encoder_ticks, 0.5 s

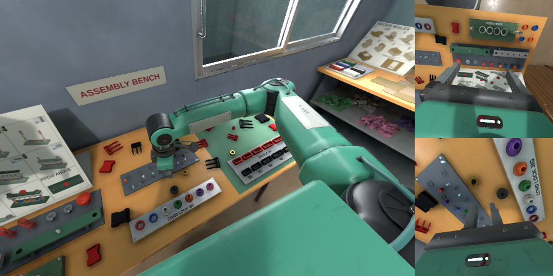R joints 82 27 -92 116 80 -84 15, 460 -33 60, 1 6 -100, -96 27 1, 28. L joints 101 82 -73 127 -71 111 -132, 386 401 286, -1 0 -100, 0 100 0, 110. Torso joints 559. Base. Camera 126 -32 569, 61 -28 -74, -42 -91 0
2977,2360,1000,3373,2958,1090,2219,28,3199,2984,1212,3490,1239,3310,549,110,559,0,0,2048

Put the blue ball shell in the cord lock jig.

2974,2423,1029,3215,2957,1141,2225,29,3199,2985,1212,3491,1238,3309,548,110,559,0,0,2048
